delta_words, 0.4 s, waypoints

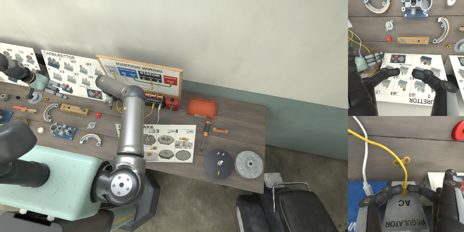R -369 1142 580, -4 99 16, -100 -6 8, 6, tips 0 -15 129, 23 88 141, 0 8 130, -23 78 145. L -649 904 519, 11 99 12, -96 7 28, 23, tips 0 21 129, 23 -103 129, 0 -19 131, -23 -103 129. Base. Camera 1208, 0 93 38, 100 0 0

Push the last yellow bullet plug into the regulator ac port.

R left 1 up 1 away 7 ccw 1 close 6t500513492i500501500m500482488r500500500 L right 0 open 1t500500501i500500500m500500500r500500500 B500500500
